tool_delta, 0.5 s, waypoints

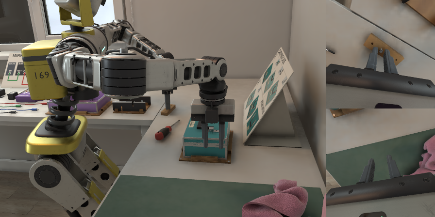R 111 420 849, 0 100 0, 98 0 -22, 30. L -12 521 1454, -1 100 0, -5 0 100, 16. Base. Camera 552, -2 34 94, 100 6 0

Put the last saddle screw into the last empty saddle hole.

R500500500500500501500 L500500499500500500494 B499500500
